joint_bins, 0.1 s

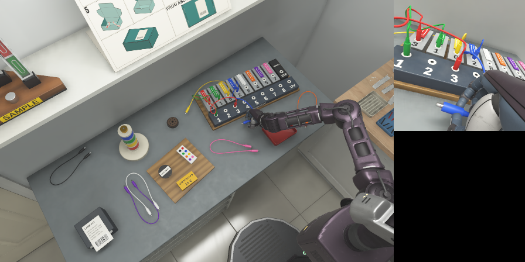R joints 85 39 -117 90 36 -47 117, 600 -164 56, 15 28 -95, 89 -46 0, 1, tips 14 28 90, 16 47 92, 5 37 55, -8 35 49, -18 34 45. Torso joints 790. Base. Camera 229 361 1261, 35 -23 -91, -58 -82 -2

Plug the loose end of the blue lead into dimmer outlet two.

139 123 124 122 149 129 96 0 128 128 128 128 128 128 128 128 127 128 128 128 128 128 127 128 128 128 128
